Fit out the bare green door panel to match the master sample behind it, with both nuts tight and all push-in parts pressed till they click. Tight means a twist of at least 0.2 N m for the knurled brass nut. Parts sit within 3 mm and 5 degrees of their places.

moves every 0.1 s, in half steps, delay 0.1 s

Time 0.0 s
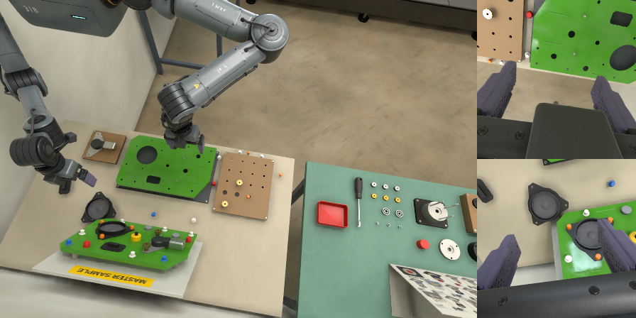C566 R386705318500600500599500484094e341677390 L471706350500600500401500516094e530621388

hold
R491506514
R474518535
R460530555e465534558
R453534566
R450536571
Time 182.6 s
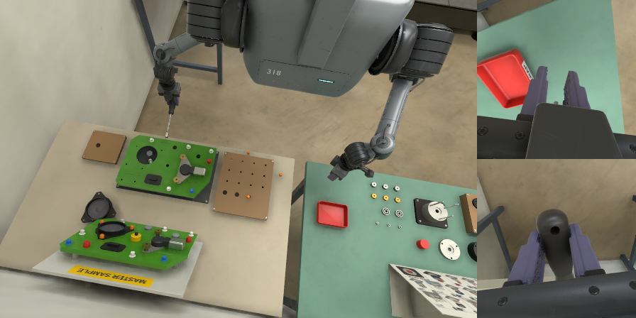C566 R438768440499600500600501497033e502660451 L617751342500600500563500577023e659664409

R502468415500462498500
R503478409500462500500
R501480410498462500500
R501480408498462500500
R499480408500464500500e470518486
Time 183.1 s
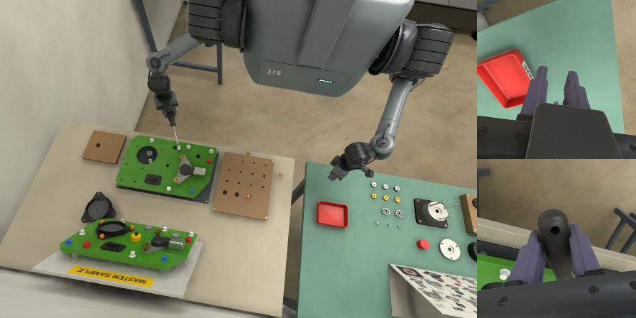C566 R439760414500600500593500537033e497660451 L617750342500600500563500577023e659664409

R501482408500464500500
R502484413498466500500
R501486429498472500500
R500490451500480500500
R501494476500490498500
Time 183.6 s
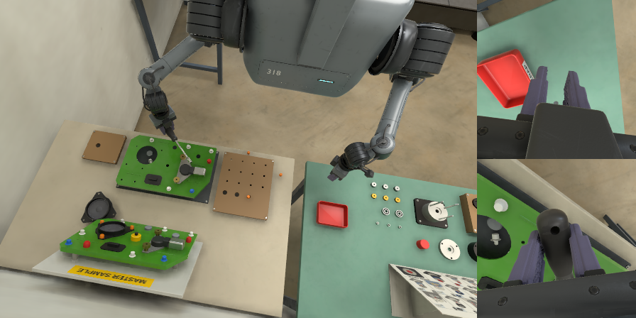C566 R439756394499600500579500561033e490664448 L617750342500600500563500577023e659664409

R502498492
hold
hold
R500484500
R500472500
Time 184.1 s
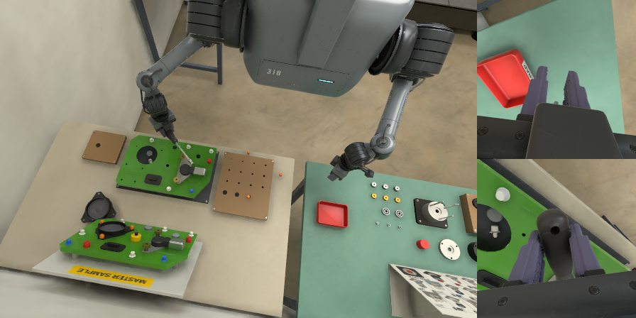C566 R439755392500600500578500563033e487665446 L617750342500600500563500577023e659664409

R498480500
hold
R500500500
hold
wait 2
B500498500
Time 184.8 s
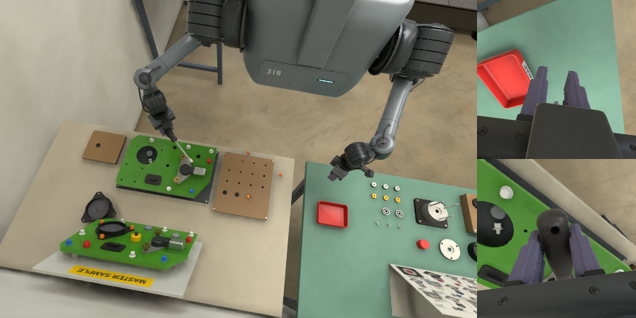C566 R439752392500600500578500563033e486664447 L617750342500600500563500577023e659664409

B500493500
B501484500
B502475501
B502466501
B503459501
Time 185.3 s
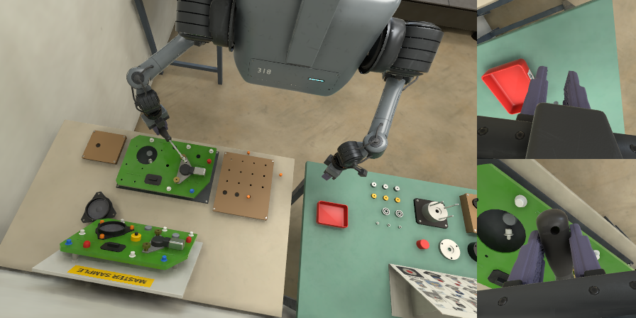C566 R429752393500600500578500563033e476664448 L607750343500600500563500578023e648664410

B503453500
B503447501
B504441501
B504437501
B504435501
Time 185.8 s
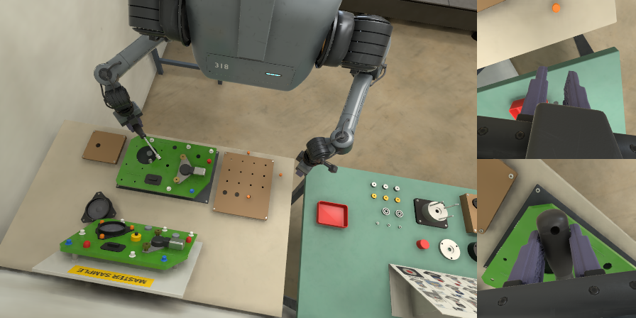C566 R398752396500600500578500563033e445664451 L577750347500600500563500578023e618664414

B504433501
B505432501
B505432501
B504434502
B504436502
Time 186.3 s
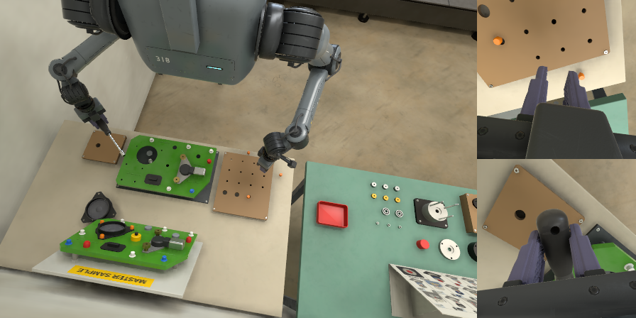C566 R361752399500600500577500563033e407664455 L539750351500600500562500578023e580664418

B504440501
B504444500
B503450501
B502456501
B502463501
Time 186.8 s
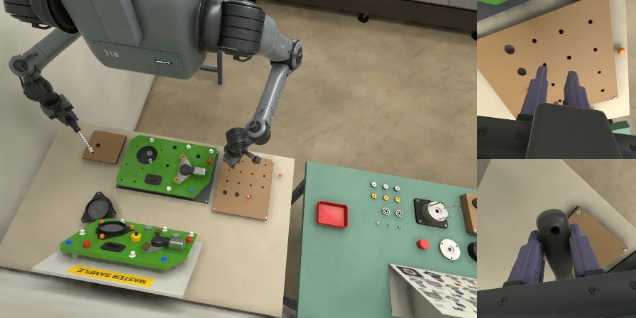C566 R331752402500600500577500564033e377664457 L509751354500600500562500578023e550664421

B502471500
B502479500
B501487500
hold
hold
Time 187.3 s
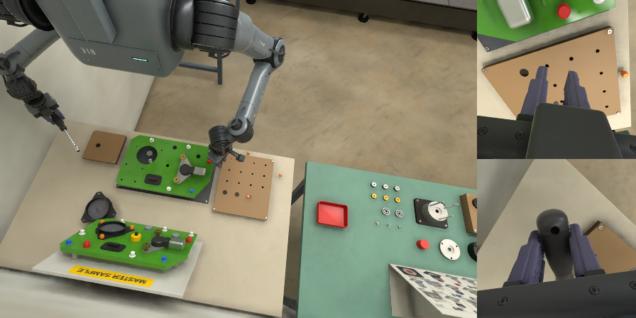C566 R320752403500600500577500564033e367664458 L499751355500600500562500578023e540664422

hold
hold
hold
hold
L496500501500502500512
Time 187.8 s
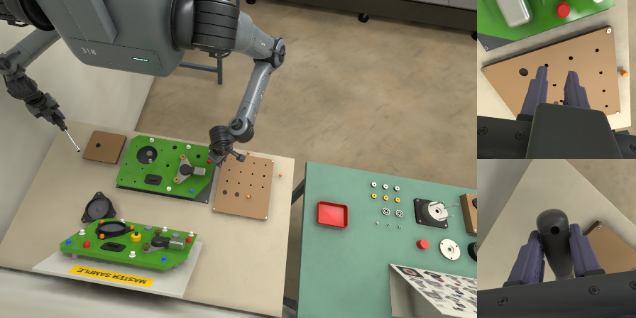C566 R321752403500600500577500564033e367664458 L499750355500600500562500578023e540664422

L468504507500512500500
L436510513500522500500
L414512519500528500500
L403512522500532500500
L401514524500534500500
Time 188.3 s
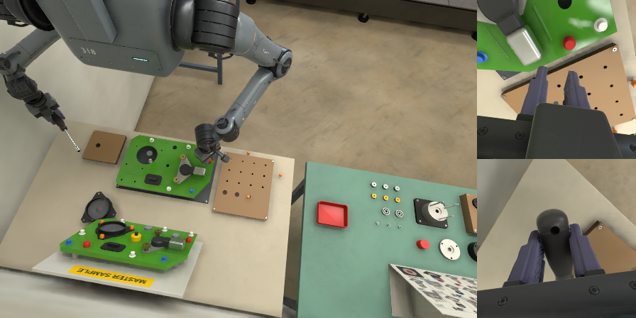C566 R321752403500600500577500564033e367664458 L481753359500600500577500563029e547667409

L401514524500536502500
L400514526500536502500
L400514528500534500500
L398514527500534500500
L398512525502536502500
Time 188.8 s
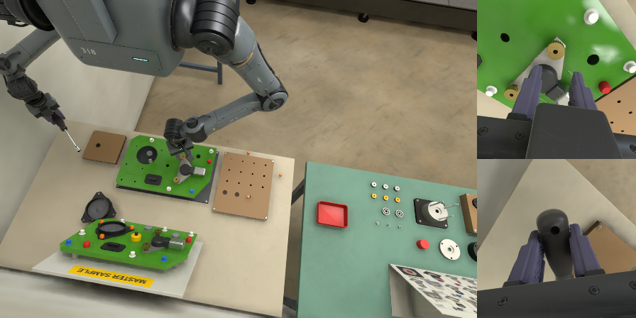C566 R321752403500600500577500564033e367664458 L457757365501600500593499538035e542677388

L398512525502536502500
L398514525502534500500
L401514524500534500500
L403518524500534502500
L410528522500534500500
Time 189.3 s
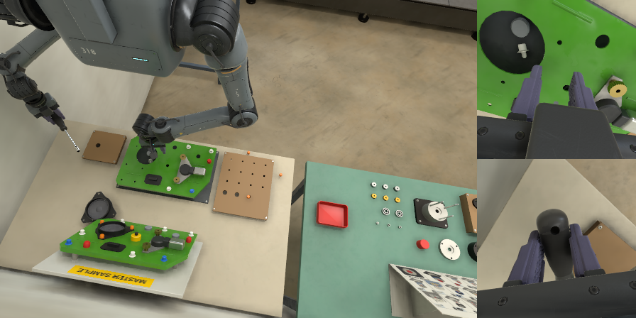C566 R321752403500600500577500564033e367664458 L426761372500600500600500501035e513689375

L421538518502532500500
L450540512502522502500
L483536505500510502500
L500522500
Le503500505
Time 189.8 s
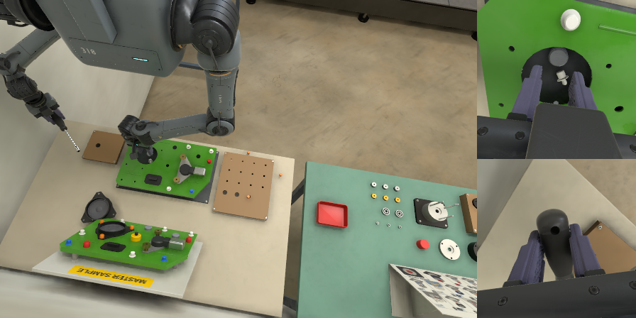C566 R321752403500600500577500564033e367664458 L415771375500600500599500483035e500690369

hold
hold
L502502502
L503506505
L503526503
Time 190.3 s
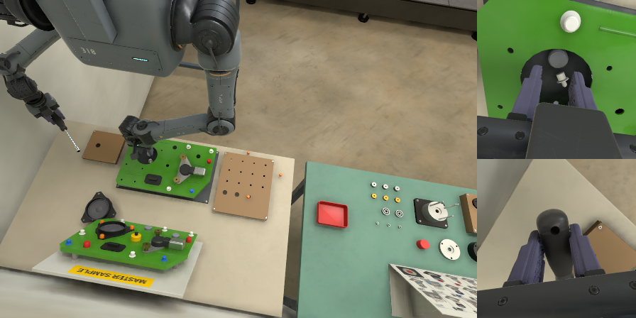C566 R321752403500600500577500564033e367664458 L415771375500600500599500484035e500690370

L500546500
L498542500
L500526502
L500516500
L500510500
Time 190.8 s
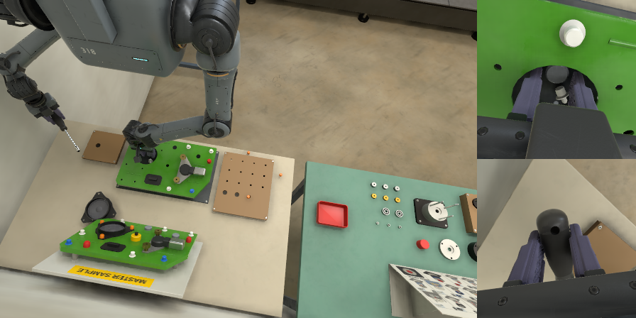C566 R321752403500600500577500564033e367664458 L415780376500600500599500484035e497689367

hold
L500502500
hold
hold
L500498500500500500464
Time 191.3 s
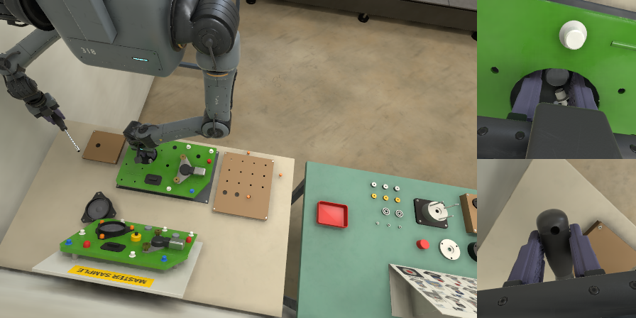C566 R321752403500600500577500564033e367664458 L415781376500600500599500484035e496689367

hold
hold
hold
hold
hold
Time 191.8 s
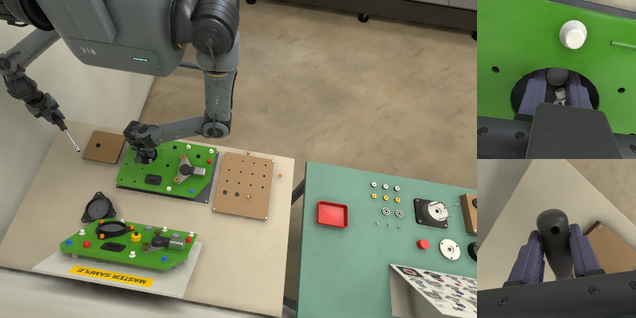C566 R321752403500600500577500564033e367664458 L415781376500600500599500484026e497689367

L500498500
L500486500
L500470500
L500452500
L502440500
L515438499500490498500
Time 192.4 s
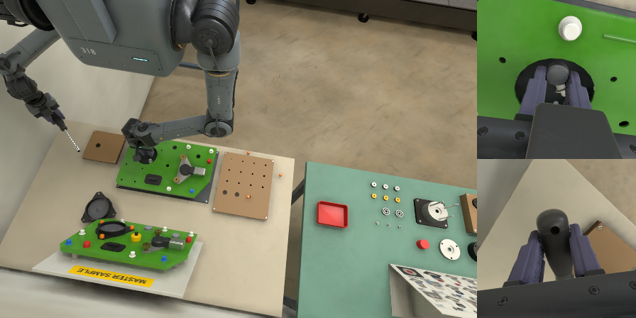C566 R321752403500600500577500564033e367664458 L415774375499600500599501484026e499690368

L533444497500480498500
L562456495500474500500
L588470492500468500500
L600484491500464500500
L600492491500464500500
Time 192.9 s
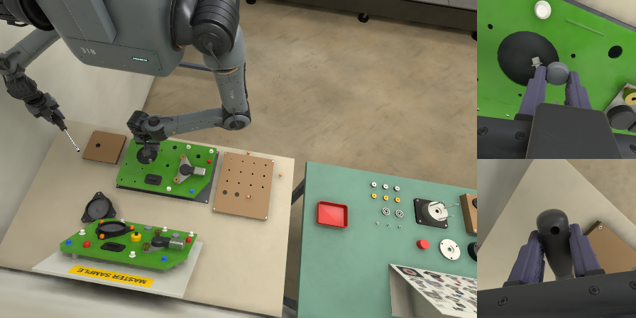C566 R321752403500600500577500564033e367664458 L431760374499600500600501507026e521687377

L601494489500464498500
L603494489500464498500
L602494491498466500500
L601498489498466500500e585446514
L594510489500466500500e570448525
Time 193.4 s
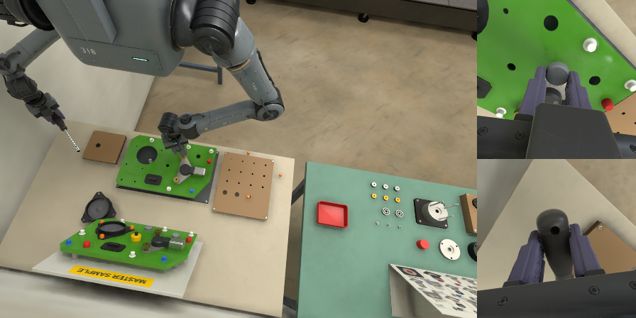C566 R321752403500600500577500564033e367664458 L459758371500600499592500540026e546674381

L583522495500468500500
L551530492498478500500
L522536494500490500500
L502524500500496500500
hold
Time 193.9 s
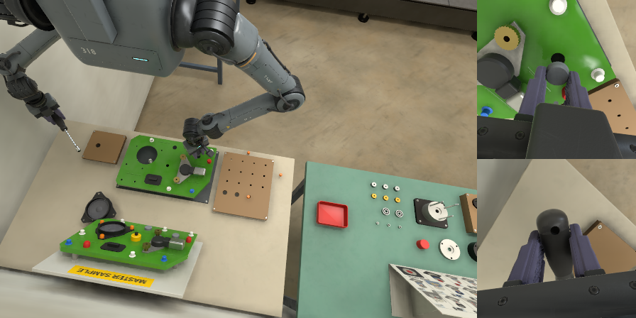C566 R321752403500600500577500564033e367664458 L474765370500600500581500558026e553669382

L500500500
hold
L500502500
L500510502
L500518502
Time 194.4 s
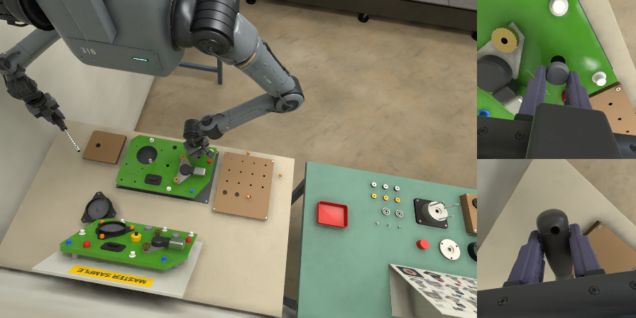C566 R321752403500600500577500564033e367664458 L474766370500600499581500558026e553669382

L500518502502500500500
L500516500
L500514500
L500512500
L500512502
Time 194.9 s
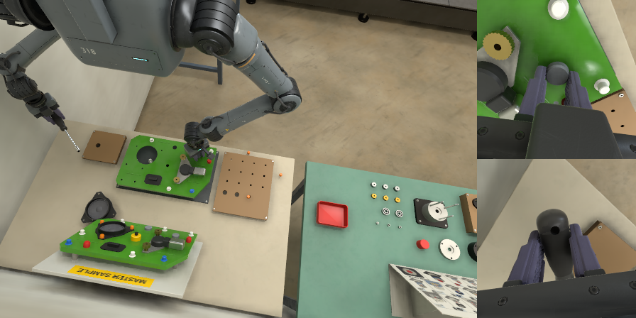C566 R321752403500600500577500564033e367664458 L474770370500600500581500558026e551670382

L500516502
L500518502
L500518502
L500516502
hold
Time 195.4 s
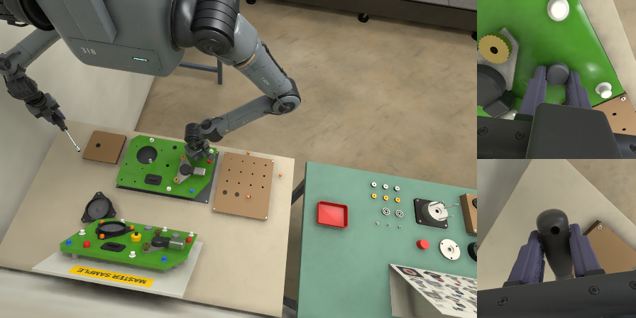C566 R321752402500600500577500564033e367664458 L474772370500600500581500558026e551671382

hold
L500508500498500500514
L500502500498500500513
L500500500
hold
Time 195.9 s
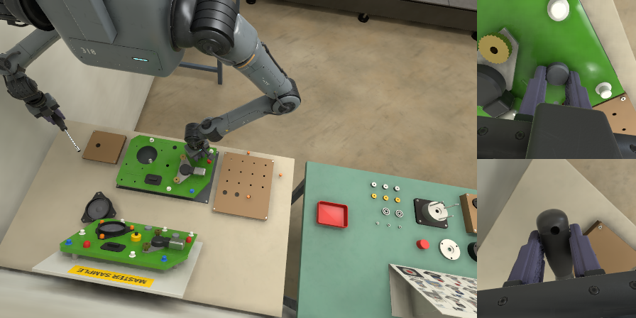C566 R321752403500600500577500564033e367664458 L474772370500600500581500559033e551671382

hold
hold
hold
L498494500
L492470500500502500500
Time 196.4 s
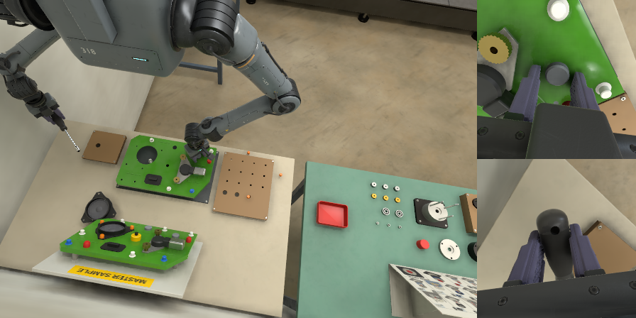C566 R321752403500600500577500564033e367664458 L474772370500600500581500559039e551671381

L480446500500504500500
L449448499500506500500
L416466499500508500500
L398484499502510500500
L398496499500510498500
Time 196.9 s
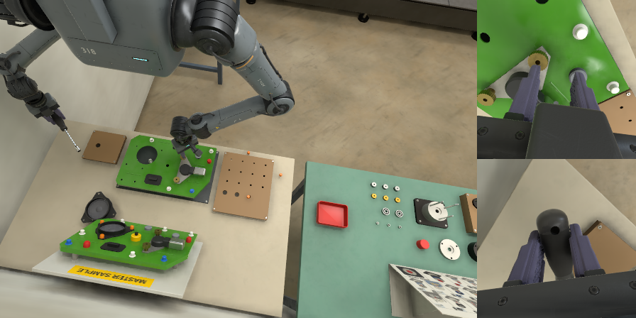C566 R321752403500600500577500564033e367664458 L457761370500600500585500553039e542677383

L398502499500508500500
L396504496500508500500
L396504500500510500500
L398508499500510500500
L406518499500508500500
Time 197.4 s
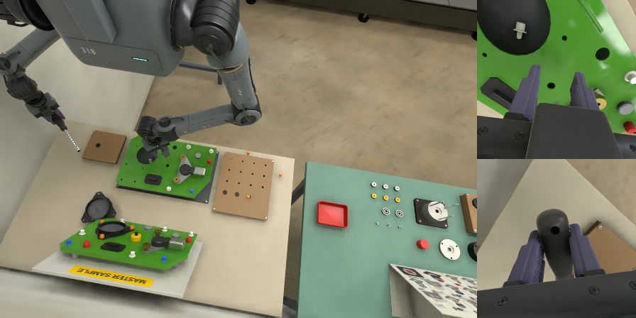C566 R321752403500600500577500564033e367664458 L431762369500600500589500546039e521686379

L418530499500506502500
L449538499500506502500
L482538500
L498522500
L500506500
